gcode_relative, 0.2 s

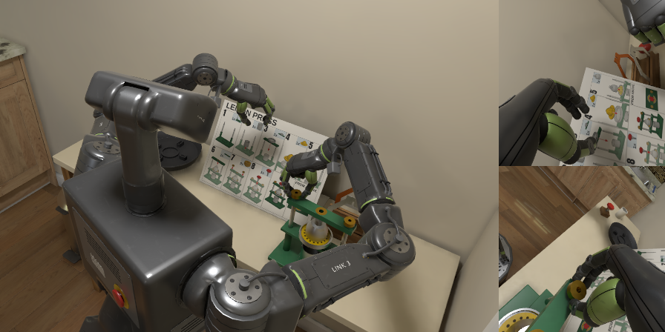R 472 20 240, 0 -1 -100, -44 90 -1, 21, tips 14 28 124, 25 65 126, 6 64 124, -9 40 62, -21 39 56. L 522 239 333, 31 1 -95, -73 64 -23, 34, tips 14 -22 124, 24 -71 125, 6 -71 125, -10 -40 66, -21 -39 60. Base. Camera -222 -473 977, 56 55 -62, 73 -68 7

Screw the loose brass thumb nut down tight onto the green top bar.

T1 G91 G1 X-0.3 Y-0.1 Z0.8 A-0.1 B-0.6 C-22.2 S6.2
T1 M100 (ring) 0.1 -0.1 -1.5
T2 G91 G1 X-0.2 Y-0.5 Z0.2 A0.0 B0.0 C0.0 S34.4
